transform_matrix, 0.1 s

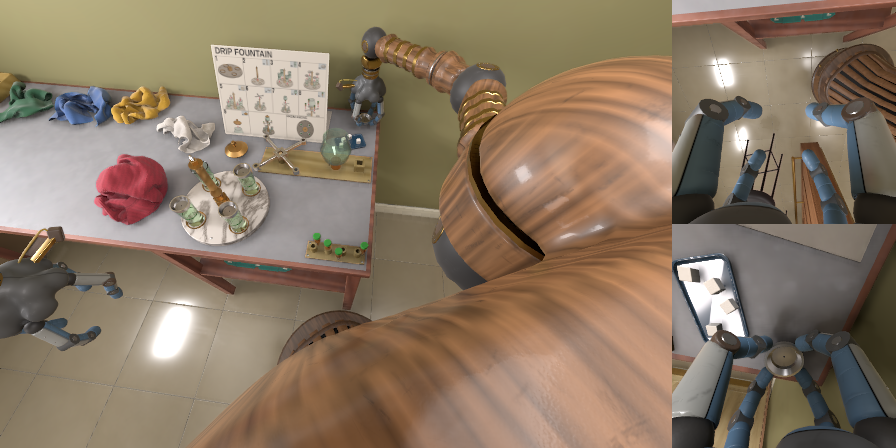R 758 -624 890, 1 0 -100, 31 -95 0, 54, tips 0 -36 180, 36 0 180, 0 38 179, -37 0 179. L 460 359 1050, 0 0 -100, 0 -100 0, 90, tips 0 55 179, 55 0 179, 0 -55 179, -55 0 179. Base. Camera 90 -36 1608, 39 -26 -89, -55 -83 0
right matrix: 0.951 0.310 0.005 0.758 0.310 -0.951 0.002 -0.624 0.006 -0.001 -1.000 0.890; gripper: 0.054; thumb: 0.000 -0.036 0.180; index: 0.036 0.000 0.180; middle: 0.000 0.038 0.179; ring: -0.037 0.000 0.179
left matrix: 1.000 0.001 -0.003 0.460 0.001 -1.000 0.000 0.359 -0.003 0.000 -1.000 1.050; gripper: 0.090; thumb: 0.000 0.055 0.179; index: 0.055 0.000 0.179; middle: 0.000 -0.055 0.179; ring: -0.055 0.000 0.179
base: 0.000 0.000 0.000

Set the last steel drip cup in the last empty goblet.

right matrix: 0.946 0.325 0.005 0.755 0.325 -0.946 0.003 -0.611 0.005 -0.002 -1.000 0.934; gripper: 0.036; thumb: 0.000 -0.027 0.177; index: 0.026 0.000 0.175; middle: 0.000 0.026 0.175; ring: -0.029 0.000 0.176
left index: 0.054 0.000 0.179; middle: 0.000 -0.054 0.179; ring: -0.054 0.000 0.179
